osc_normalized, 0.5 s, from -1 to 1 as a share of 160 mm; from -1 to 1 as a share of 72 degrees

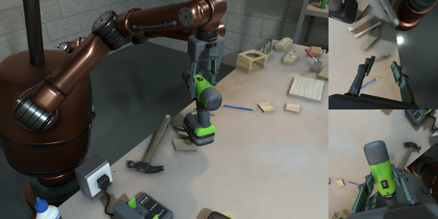R 669 -247 267, -2 4 -100, -96 -26 0, 56. L 733 -22 113, -10 -4 -99, -33 94 0, 59. Camera 484 -984 722, 6 81 -58, 100 -10 -2

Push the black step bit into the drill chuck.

[0.000, 0.000, 0.000, 0.000, 0.000, 0.000, 0.32, 0.015, 0.016, -0.173, -0.002, -0.014, -0.534, 0.05]
